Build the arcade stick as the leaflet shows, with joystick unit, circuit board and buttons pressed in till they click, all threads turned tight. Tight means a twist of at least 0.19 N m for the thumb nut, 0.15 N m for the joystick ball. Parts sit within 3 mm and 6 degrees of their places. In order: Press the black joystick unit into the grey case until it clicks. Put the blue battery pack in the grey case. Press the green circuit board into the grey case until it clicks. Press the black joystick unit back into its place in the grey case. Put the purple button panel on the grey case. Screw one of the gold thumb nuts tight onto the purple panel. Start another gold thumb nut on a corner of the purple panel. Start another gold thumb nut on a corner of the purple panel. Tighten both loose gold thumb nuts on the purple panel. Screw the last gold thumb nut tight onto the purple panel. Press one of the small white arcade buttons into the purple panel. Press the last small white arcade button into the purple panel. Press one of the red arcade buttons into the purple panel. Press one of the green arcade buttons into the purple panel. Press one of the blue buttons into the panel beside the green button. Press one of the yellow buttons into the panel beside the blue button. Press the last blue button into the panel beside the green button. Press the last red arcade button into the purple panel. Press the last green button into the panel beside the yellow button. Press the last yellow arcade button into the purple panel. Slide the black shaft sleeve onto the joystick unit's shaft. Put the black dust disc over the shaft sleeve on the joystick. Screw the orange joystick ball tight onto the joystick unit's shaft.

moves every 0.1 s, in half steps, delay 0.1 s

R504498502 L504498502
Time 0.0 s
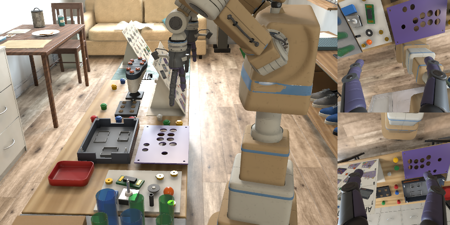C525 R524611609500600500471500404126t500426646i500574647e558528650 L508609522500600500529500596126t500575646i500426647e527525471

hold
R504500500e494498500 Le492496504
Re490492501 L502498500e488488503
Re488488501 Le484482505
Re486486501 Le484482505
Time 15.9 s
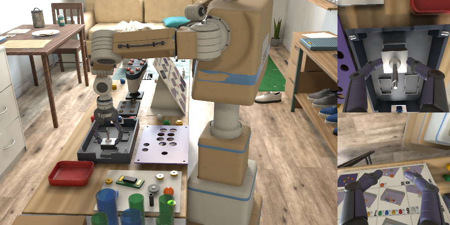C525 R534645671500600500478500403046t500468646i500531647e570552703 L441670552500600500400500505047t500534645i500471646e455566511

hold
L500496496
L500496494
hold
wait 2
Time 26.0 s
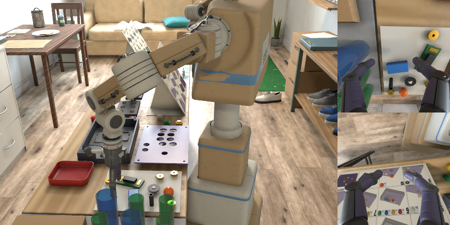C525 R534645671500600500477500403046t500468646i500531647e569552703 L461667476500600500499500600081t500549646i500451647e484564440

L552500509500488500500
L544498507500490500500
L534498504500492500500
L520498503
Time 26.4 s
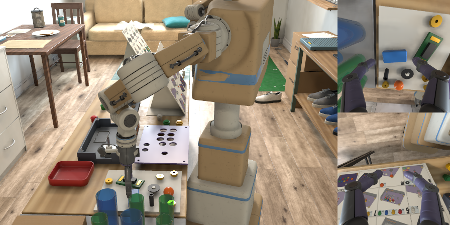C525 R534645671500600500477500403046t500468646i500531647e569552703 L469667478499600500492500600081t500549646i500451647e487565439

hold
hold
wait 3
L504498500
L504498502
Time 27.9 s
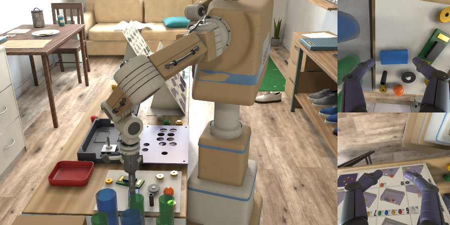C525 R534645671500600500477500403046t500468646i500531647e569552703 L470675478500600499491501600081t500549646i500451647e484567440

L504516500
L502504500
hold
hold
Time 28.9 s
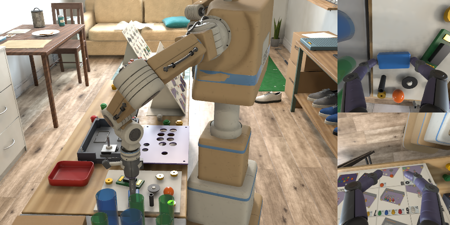C525 R534645671500600500478500403046t500468646i500531647e569552703 L470679478500600500490500599072t500544646i500455647e484570441

Lt500496500
Li500505500
Lt500500499i500501500
Lt500494499i500511499
Lt500487498i500520496
Lt500482498i500526495
hold
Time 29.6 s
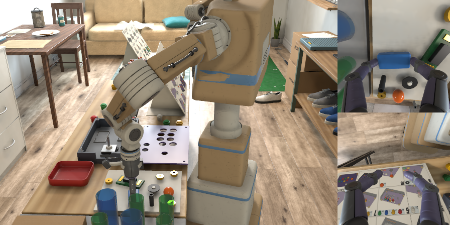C525 R534645671500600500478500403046t500468646i500531647e569552703 L470679478500600500490500599065t500542646i500460646e484570441

L502496500t500480497i500526495
L502494500t500481497
L502488500
L502480500
L502466500
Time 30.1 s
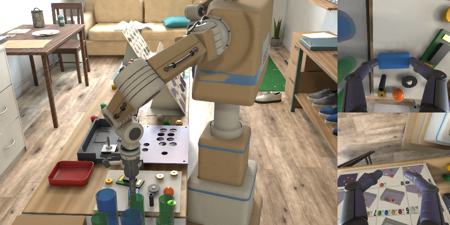C525 R534645671500600500477500403046t500468646i500531647e569552703 L470677478500600500490500600064t500541646i500460646e484569440

L502448502
L499440520500502500500
L493444552
L487454579498504500500
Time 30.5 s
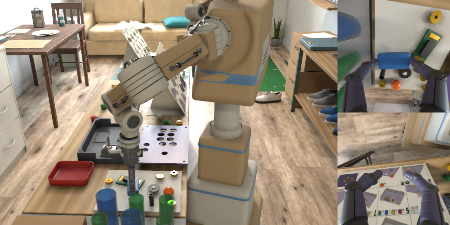C525 R534645671500600500477500403046t500468646i500531647e569552703 L470667481499600501491499600064t500541646i500460646e486567439

L482464597498504498500
L482474605498504498500e411496591
L484480605500504500500e418490601
L484482607500506500500e428492606
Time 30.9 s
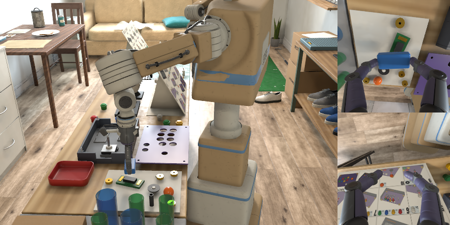C525 R534645671500600500478500403046t500468646i500531647e569552703 L466661504500600500494500600064t500541646i500460646e467565458

L484484609
L484488609502504500500
L484494609502504500500
L484498605502504500500
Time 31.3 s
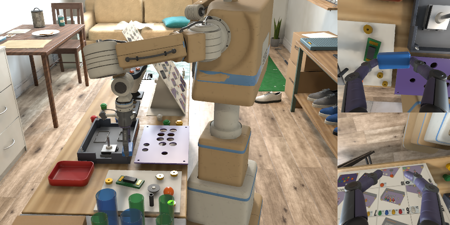C525 R534645671500600500477500403046t500468646i500531647e569552703 L462659527500600500497500600064t500541646i500460646e457565480

L482500605500504500500
L482502607500506500500
L484504609
L484508605502504502500
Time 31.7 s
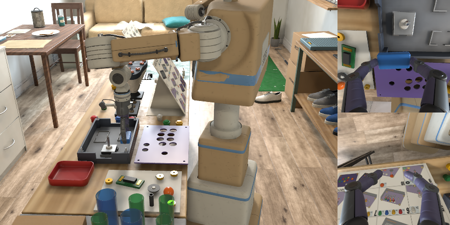C525 R534645671500600500477500403046t500468646i500531647e569552703 L458660547501600499500501600064t500541646i500460646e454567497

L482512605502504502500
L482516597502504502500
L485518593502504502500
L485520583502504502500
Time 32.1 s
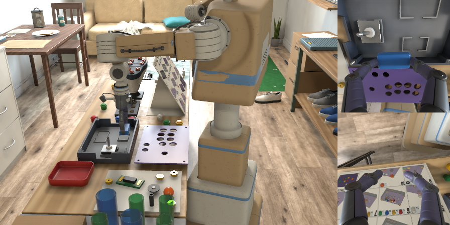C525 R534645671500600500477500403046t500468646i500531647e570552703 L455663569501600499503501600064t500541646i500460646e457569519

L488522567502504502500
L491526548
L493530524
L498524506
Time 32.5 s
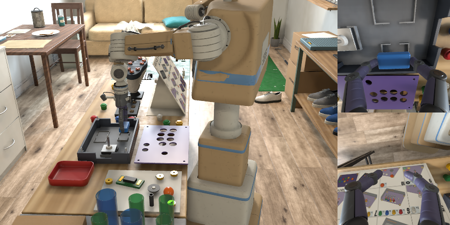C525 R534645671500600500477500403046t500468646i500531647e569552703 L452669583501600499505500600064t500541646i500460646e465573536

hold
L500500496
hold
hold
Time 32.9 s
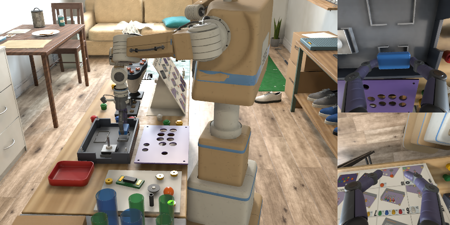C525 R534645671500600500478500403046t500468646i500531647e569552703 L452671583500600500505500600064t500541646i500460646e467575538

Le504492506
Le503484510
Le503478512
Le503478512
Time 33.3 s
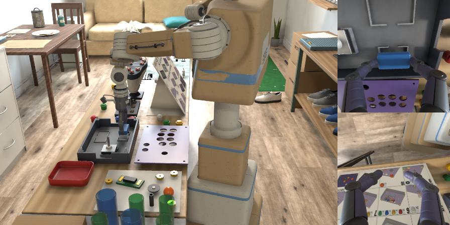C525 R534645671500600500478500403046t500468646i500531647e569552703 L452671583500600500505500600064t500541646i500460646e467574539

L498504494498500494500
L492516492493498486500
L492518494495498486500
L498510498498498494500
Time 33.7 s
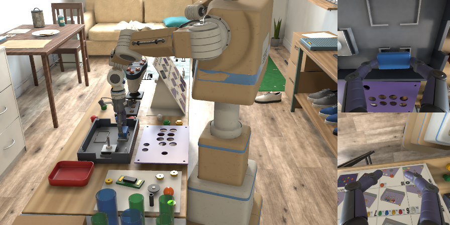C525 R534645671500600500477500403046t500468646i500531647e569552703 L451674582507600497504503600064t500541646i500460646e470573543

L500506496
L504504496
L502500496
L500498498
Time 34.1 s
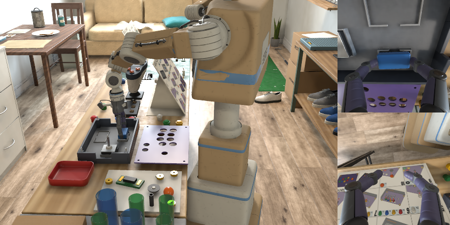C525 R534645671500600500477500403046t500468646i500531647e569552703 L451676583508600496504503600064t500541646i500460646e473577546

L498496500
L498496500
L500500496502500502500
L502502494504500506500
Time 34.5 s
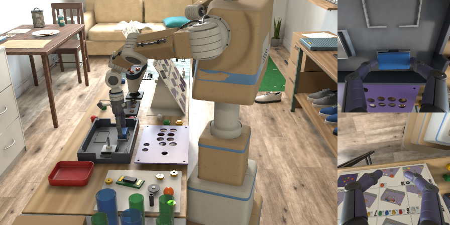C525 R534645671500600500478500403046t500468646i500531647e569552703 L450676583508600496504503600064t500541646i500460646e474578547

L502502492505500510500e476498473
L502502492507498510500e474502468
L502502492506498508500
L502500494504500508500
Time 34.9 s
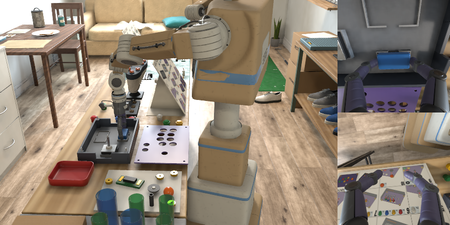C525 R534645671500600500478500403046t500468646i500531647e569552703 L451677583502600501504499600064t500541646i500460647e469577540

L502500494504500506500
hold
hold
Lt500482497
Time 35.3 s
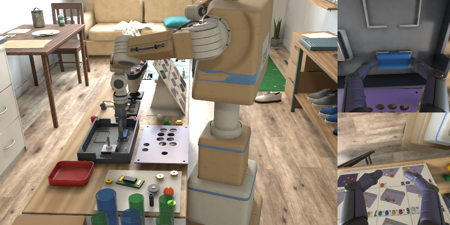C525 R534645671500600500477500403046t500468646i500531647e569552703 L451678583499600502504498600064t500541646i500460647e467577538

Lt500492499i500513498
Lt500501500i500499500
Lt500502500i500498500
Lt500504500i500496500
Lt500506500i500494500
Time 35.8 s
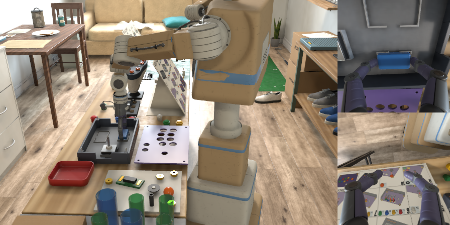C525 R534645671500600500477500403046t500468646i500531647e569552703 L451678582499600502504498600069t500543646i500458647e467577538

hold
Lt500502500i500497500
hold
L504490496
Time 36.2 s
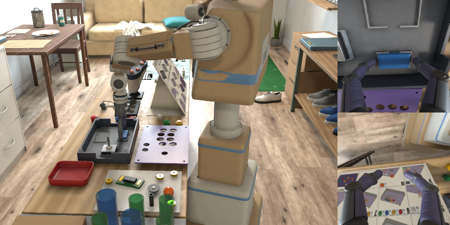C525 R534645671500600500478500403046t500468646i500531647e569552703 L451678582499600502504498600078t500548646i500453647e467577538

L502478496
L502468496
L502466496
L502474498
